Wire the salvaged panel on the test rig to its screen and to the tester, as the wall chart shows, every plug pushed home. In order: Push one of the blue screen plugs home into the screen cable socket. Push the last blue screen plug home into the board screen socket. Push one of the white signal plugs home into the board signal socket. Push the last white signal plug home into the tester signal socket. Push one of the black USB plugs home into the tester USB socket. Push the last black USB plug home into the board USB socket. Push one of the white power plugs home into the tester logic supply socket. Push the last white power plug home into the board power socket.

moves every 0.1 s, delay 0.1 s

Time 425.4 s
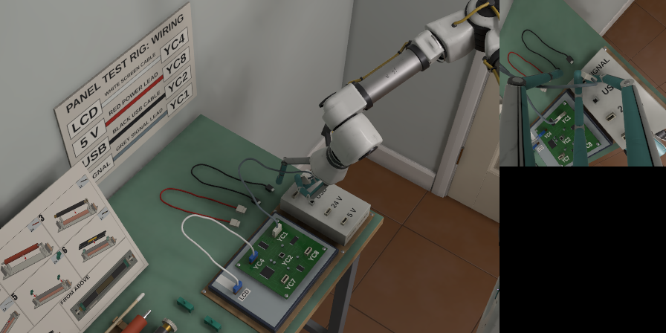C551 R525846506466591523583541463054t500449699i515503696m523477677e618742532

Rm487529515
Rm481520511
Rm486508508
Rm489504506
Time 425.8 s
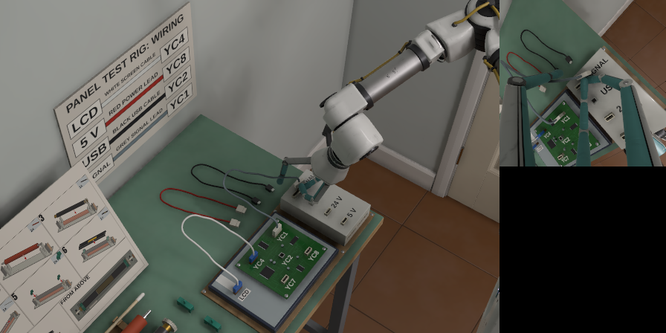C551 R525846506466591523583541462037t500449699i515502696m508497690e617742532

Rm496501502
Ri483499496m494502504
Rm491504506
Rm489506508
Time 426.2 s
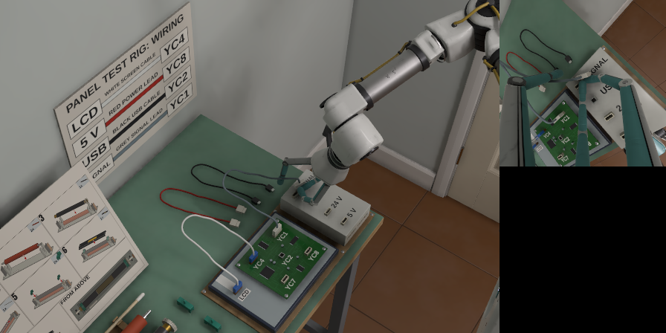C551 R526846506466591523583540462037t500449699i515500696m507495690e617742532

Rm488507508
Ri482499495m487509509
Ri481499493m485512509
Ri480498493m483514509
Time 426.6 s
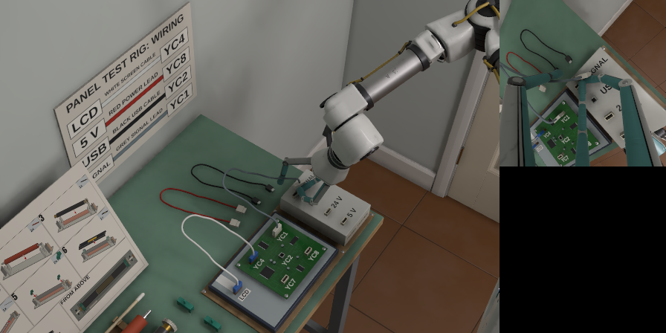C551 R526846506466591523583541462037t500449699i515501696m507495691e617742532

Rm481516509
Ri483496493m480518510
Ri482496492m479520510
R499503495i489497496m495512504
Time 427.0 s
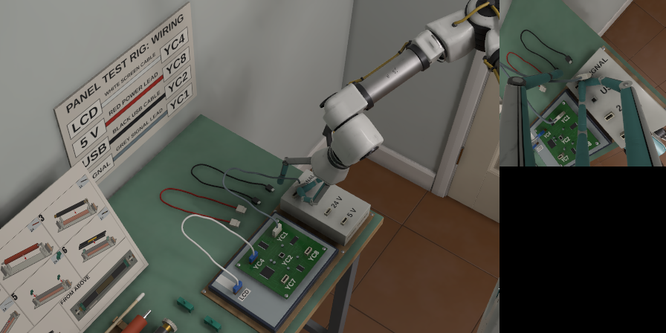C551 R525845506466591523583541462034t500449699i511504695m505496691e617742532

R501501495
R503499495m497506503
R504497495i488497496
R505495495i491496496
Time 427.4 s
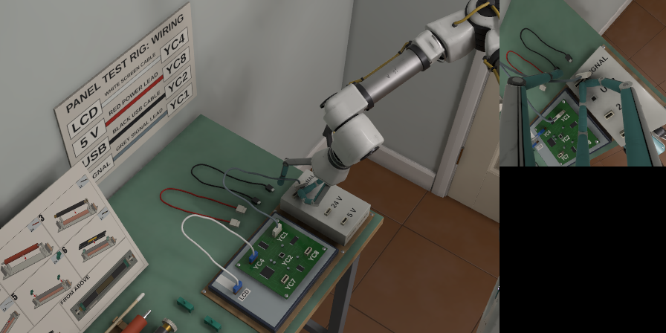C551 R526845505466591522583540462030t500449699i507506695m503498692e618742532

R506493494
R507492493i495495497
hold
hold
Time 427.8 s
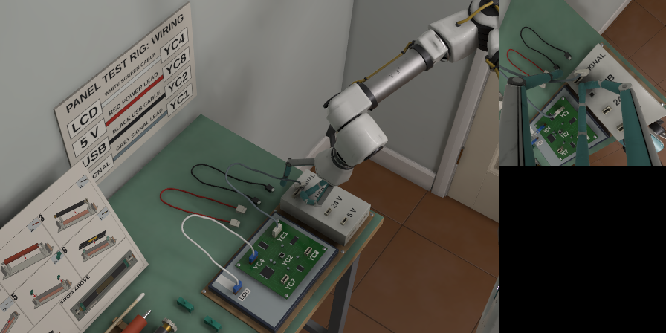C551 R528844503466591522583540462028t500449699i505506694m501498693e620742532

R501498498
hold
Ri511503503m492509504
Rm492507504
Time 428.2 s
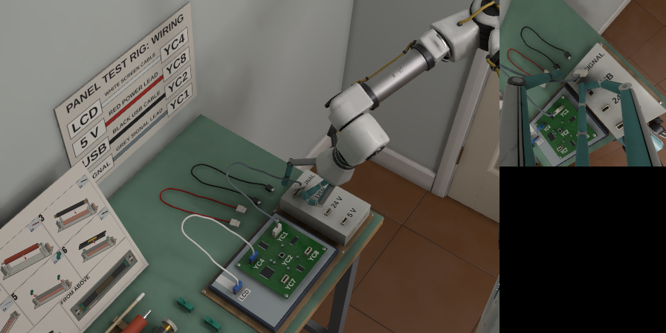C551 R528843503466591522583540462028t500449699i506507694m500499694e620742532

Ri511503503m491506504
Ri510505503m491503502
Ri509505502m492503501
Ri508504502m493504501
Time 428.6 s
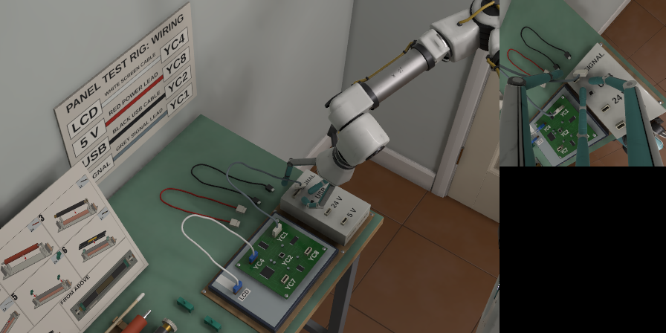C551 R528843503466591522583540462047t500449699i521512698m488507698e620742532

Rm493504501
Rm493504501
Rm493504500
Rm493504500
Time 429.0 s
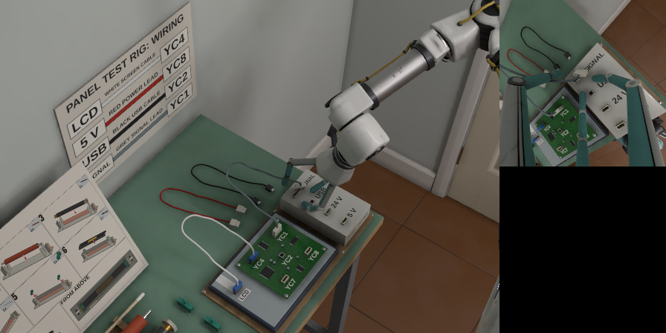C551 R528843503466591522583540462056t500449699i525514699m480511699e620742532

Rm493504500
Rm492506501
Rm491507502
hold
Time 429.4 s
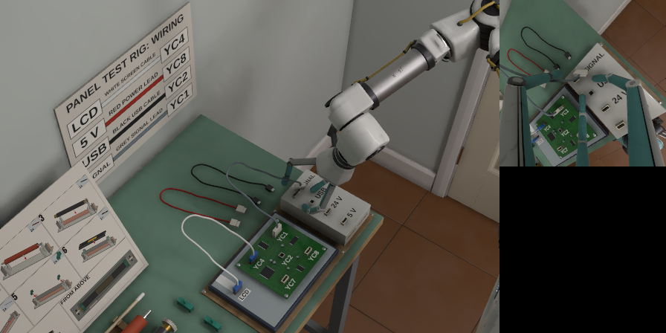C551 R528843503466591522583540462060t500449699i525514699m475514699e620742532

Rm494506502
Rm496505502
Rm497505502
Rm498505502
Rm499504502
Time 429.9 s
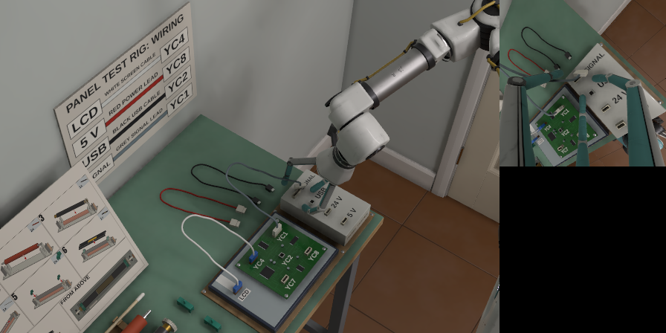C551 R528843503466591522583540462060t500449699i525514699m475514699e620742532

hold
hold
R501499500m498504501
R501497500m497504500
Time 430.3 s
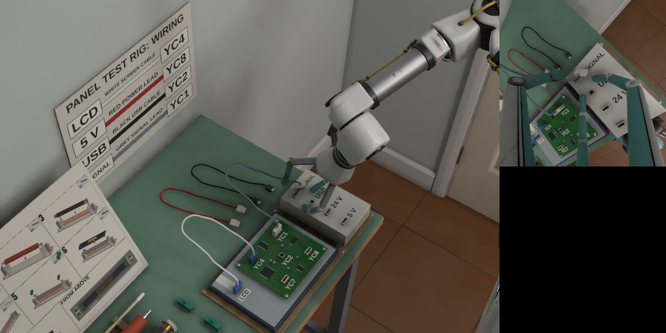C551 R528843503466591522583540462060t500449699i525514699m476514700e620742532

R502494501
R502491501501501500500m498504499
R501489500501506500500m500500499
R500490499502511501500m502497499
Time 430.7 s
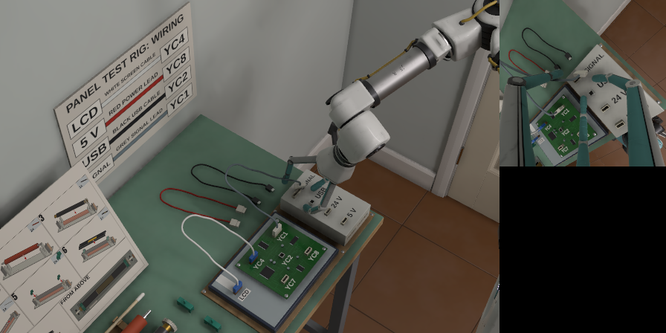C551 R528841504466591522583540462062t500449699i525514699m473518700e621741532

R498492499502517501500m502496500
R496494498503521501500
R496495499504524501500e467494494
R495496498504525501500
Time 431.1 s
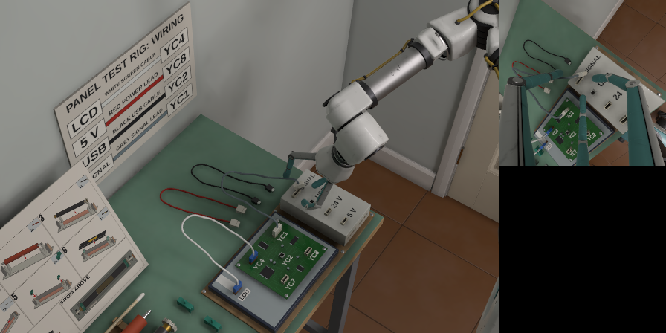C551 R528839504470591530575542449060t500449699i525514699m475515699e614740531

R495496498504525501500
R495496498504525501500
R496496498504525501500
R495495499504526501500
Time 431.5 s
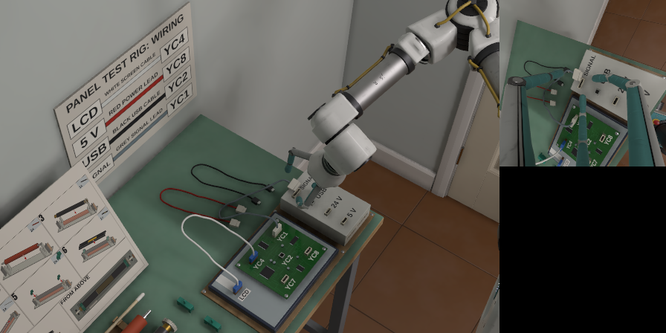C551 R527838505479589540558545432060t500449699i525514699m475514699e602739529

R495496499504526501500
R495496499504525501500e468500488
R495496499504525501500
R495496499504524501500
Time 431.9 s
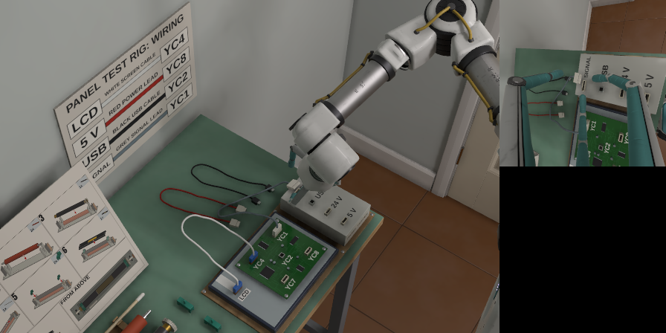C551 R526837506490587548537548421060t500449699i525514699m475514699e592739525

R496496499503521501500
R497497499502516500500
R498497499
hold
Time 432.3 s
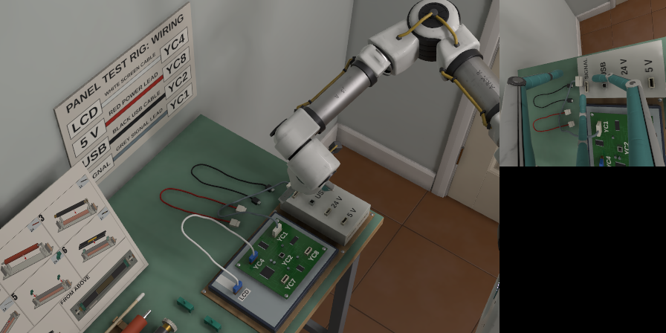C551 R525836506501585552519551416060t500449699i525514699m475514699e585740523

hold
hold
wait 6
R500499501498499499500
R499499503494497498500
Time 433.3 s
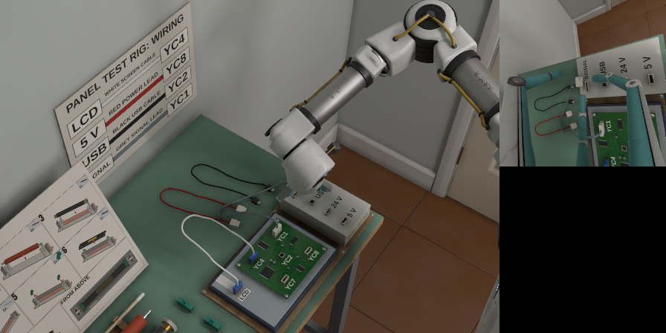C551 R525836506502586552517551416060t500449699i525514699m475514699e585740523

R497499506489494495500
R495499508485491494500
R494499510483490493500
R493499511482489492500
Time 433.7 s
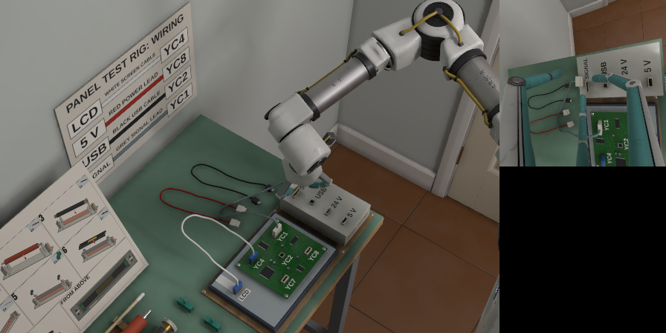C551 R524837508504592540527537411060t500449699i525514699m475514699e591741525

R493500511481489492500
R493500511481488492500
R493500510481489492500
R493500510481489492500
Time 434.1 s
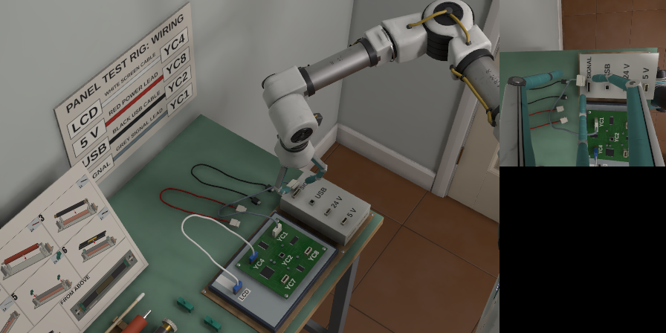C551 R522837510509597521540516410060t500449699i525514699m475514699e595743527

R493501510481489492500
R492501510481489492500
R492501510481488492500
R493502510481488492500
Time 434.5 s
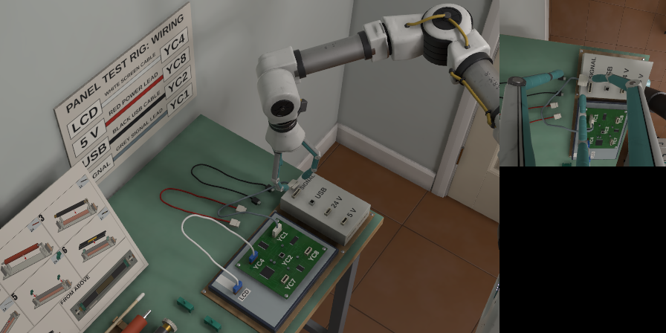C551 R520838513516599502551493414060t500449699i525514699m475514699e594747527

R493502510481489492500
R493502510481489492500
R492502510481489492500
R492503509482489492500
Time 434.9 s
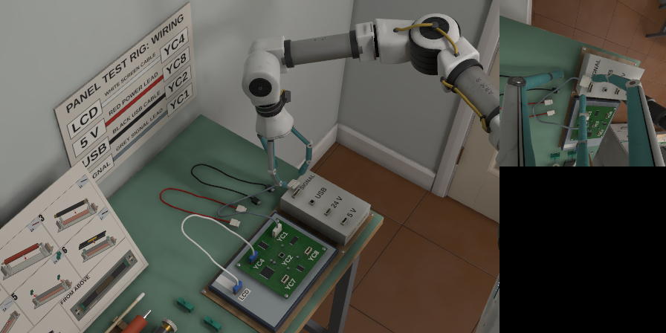C551 R519839515526595483559471425060t500449699i525514699m475514699e588752525

R493505507484490493500
R495507505487492494500
R497508503
R499508501496497498500
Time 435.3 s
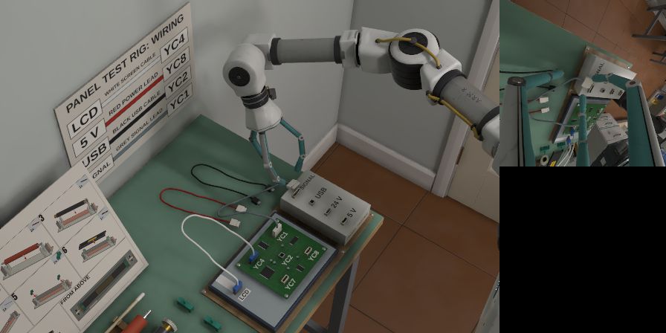C551 R517841517534589471563455437060t500449699i525514699m475514699e579758520

hold
R501503499
hold
hold
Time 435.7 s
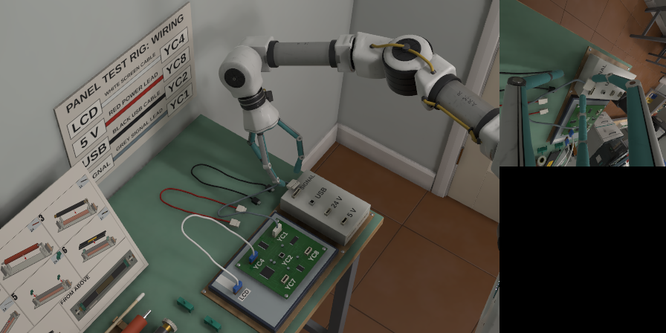C551 R517843517535589470564454438060t500449699i525514699m475514699e578759519

hold
hold
R501498498
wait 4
R501500498
R502502497
R502504497
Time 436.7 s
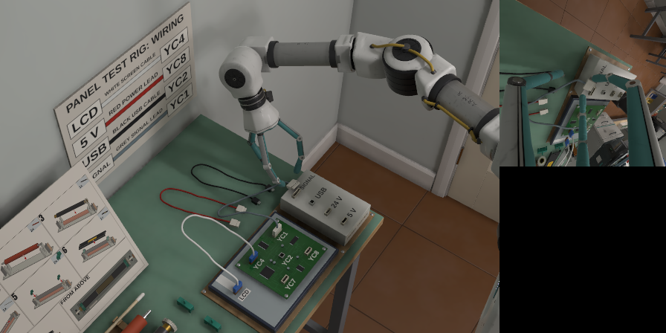C551 R517843517535589471564454438060t500449699i525514699m475514699e578759519

R503505496
R503505496
R503506496
R503505497501500500500
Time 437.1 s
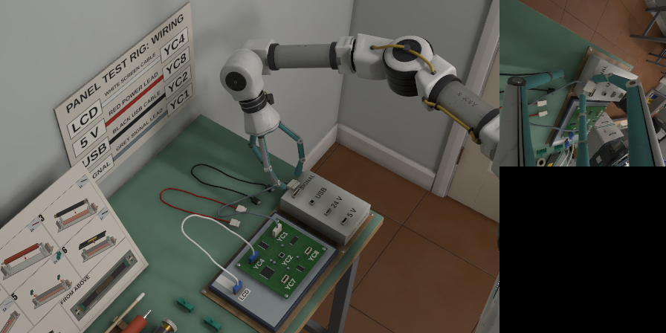C551 R518845517535589471564454438060t500449699i525514699m475514699e578760520

R503504497
R502502497
hold
hold
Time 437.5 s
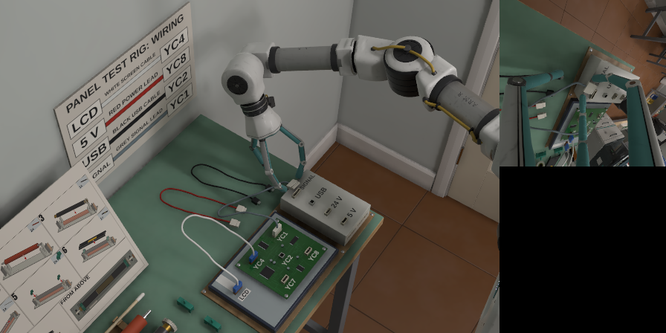C551 R518846516535589471564455438060t500449699i525514699m475514699e579761520

hold
hold
hold
hold
R501498498
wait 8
Ri494497500m506497500
Ri496498502m504498502
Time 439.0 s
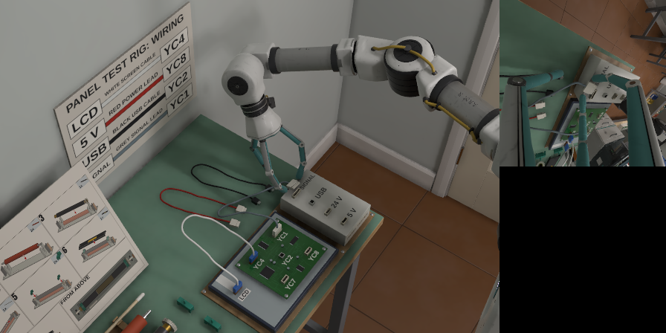C551 R518846516535589471564455438059t500449699i524514699m476514699e579761520

Ri496498501m504498501
Ri496497501m505497501
Ri495497501m507496500
Ri496497501m507496500
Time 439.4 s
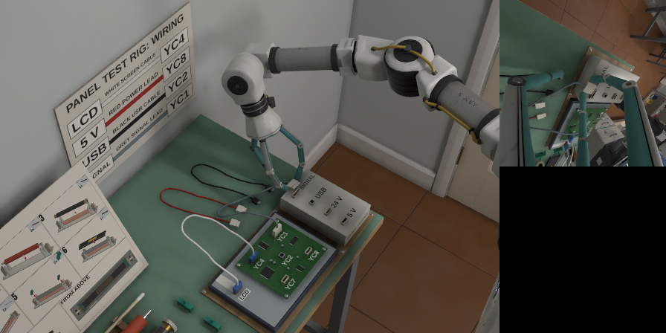C551 R518846516535589471564455438051t500449699i521512701m482510701e579760520

R500500498500499500500m507496499
Rm509496498
Rm510496497
R501501499500500500500m511497497
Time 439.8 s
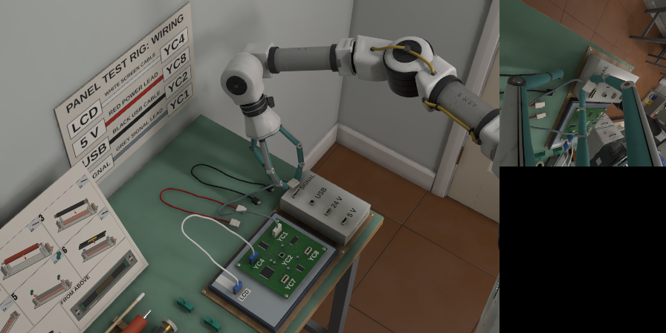C551 R518846516536589472564454438048t500449699i522512702m487506700e578760519

Ri496498499m512498496
Rm513500496
Rm513501496
Rm512502497
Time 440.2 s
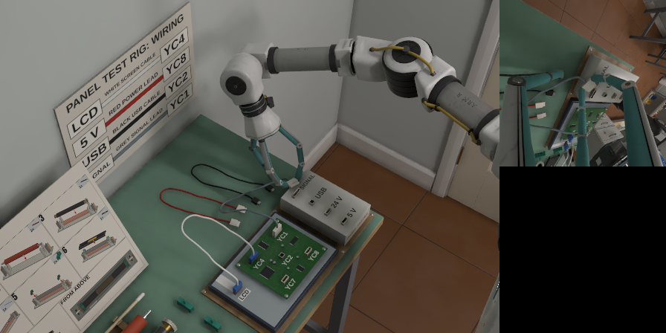C551 R518846516536589471564454438047t500449699i524513702m490504699e578761519

Rm510503498
R502499498500499501500m509503499
R503497497501498502500m508503500
R504494497502496504500m507502500
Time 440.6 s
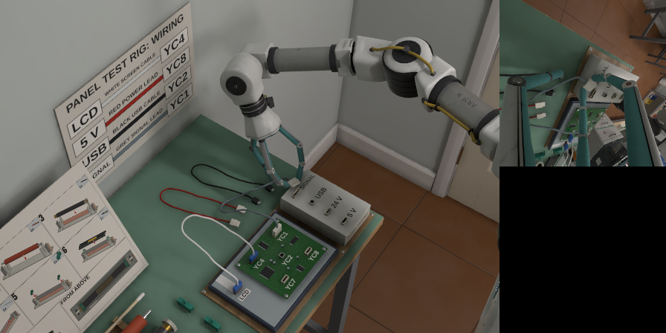C551 R518846516536589472565455439048t500449699i525513702m490507700e578760520

R505491496503495506500
R505489494504492509500
R506488491504490511500m500496498
R508489488505488513500i494498499m499495498e528483515
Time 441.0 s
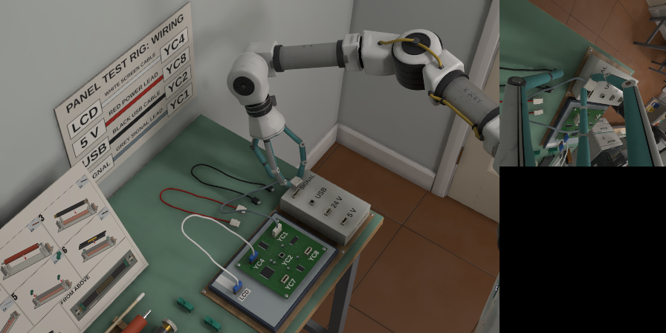C551 R519844515530593478572462442048t500449699i525512702m490507701e585757523

R509490487506487514500m498495498e532484515
R510492485506486515500m502497498
R511492484507485516500m506500498
R510493485506486515500m510504498
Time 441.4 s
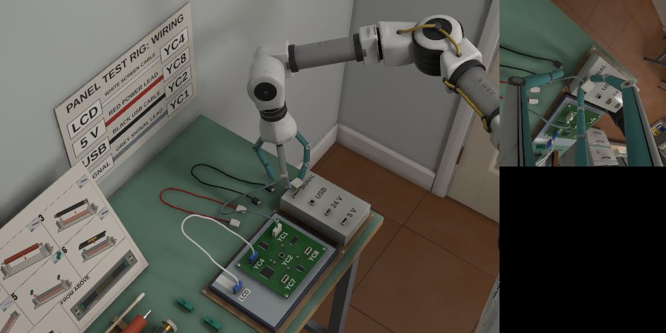C551 R521842512518598488585479452047t500449699i522511702m487502699e595752528

R508493487505488513500
R506495491503492509500
Rm501500501
Ri495498499
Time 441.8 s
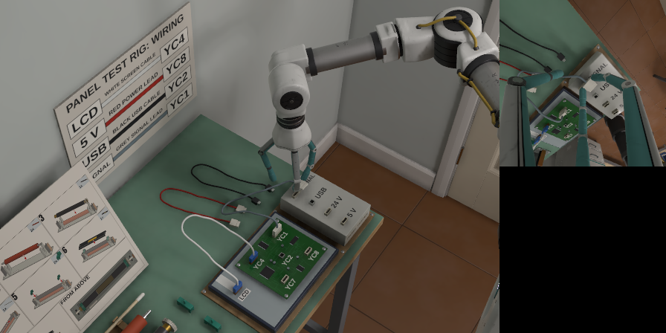C551 R522840509507600494591491460048t500449699i525512703m490506699e603750530

R501498498500499500500m502499501
Rm505499500
Rm508500499
Rm509500497
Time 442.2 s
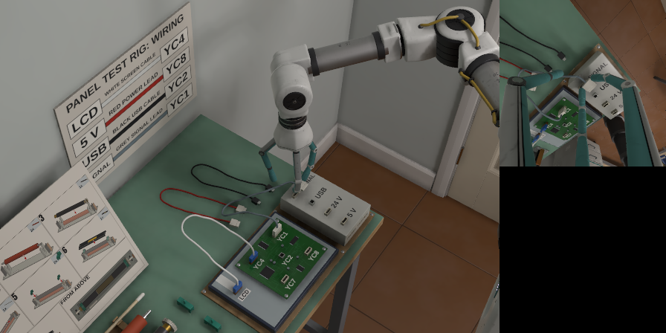C551 R523840509507600494592491461047t500449699i524512702m489505701e603750530

hold
R500499499
hold
hold
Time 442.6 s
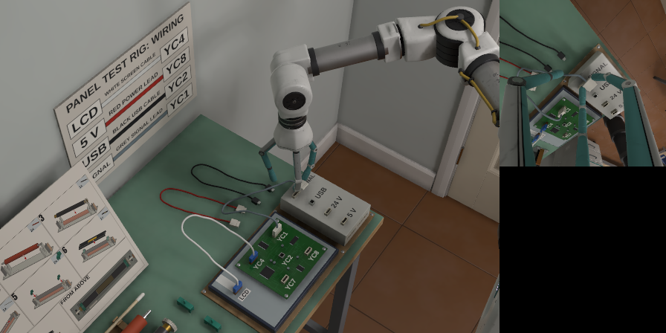C551 R523840509507600494592491461047t500449699i526512703m491504700e603750530

hold
R504499494503500501500
R507499490505501502500
R510498484507501502500
R512498481509501502500
